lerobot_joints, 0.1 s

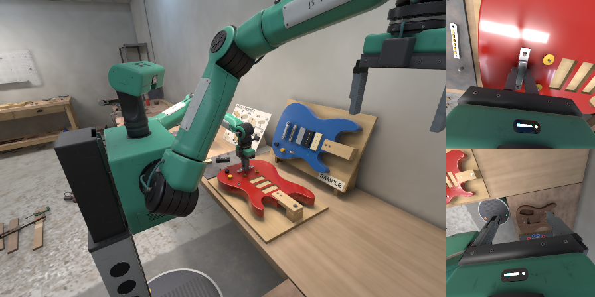R joints 146 -7 93 78 -145 -104 -77, 387 -569 543, 0 0 -100, 0 -100 0, 110. L joints 103 29 -109 107 -83 75 -105, 540 88 85, 0 0 -100, 0 -100 0, 17. Torso joints 625. Base. Camera -19 -737 655, 42 81 -41, 87 -49 -6
{"right_j1.pos": 146.4, "right_j2.pos": -6.6, "right_j3.pos": 92.8, "right_j4.pos": 78.2, "right_j5.pos": -144.9, "right_j6.pos": -103.7, "right_j7.pos": -77.3, "right_grip.pos": 100, "left_j1.pos": 102.6, "left_j2.pos": 29.1, "left_j3.pos": -108.9, "left_j4.pos": 106.5, "left_j5.pos": -83.1, "left_j6.pos": 74.7, "left_j7.pos": -105.3, "left_grip.pos": 16, "t1.pos": 625.0, "forward.pos": 0.0, "left.pos": 0.0, "turn_left.pos": 0.0}

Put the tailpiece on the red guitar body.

{"right_j1.pos": 146.4, "right_j2.pos": -6.6, "right_j3.pos": 92.8, "right_j4.pos": 78.2, "right_j5.pos": -144.9, "right_j6.pos": -103.7, "right_j7.pos": -77.3, "right_grip.pos": 100, "left_j1.pos": 102.5, "left_j2.pos": 29.1, "left_j3.pos": -108.9, "left_j4.pos": 106.4, "left_j5.pos": -83.0, "left_j6.pos": 74.7, "left_j7.pos": -105.3, "left_grip.pos": 29, "t1.pos": 625.0, "forward.pos": -0.1, "left.pos": 0.0, "turn_left.pos": 0.0}
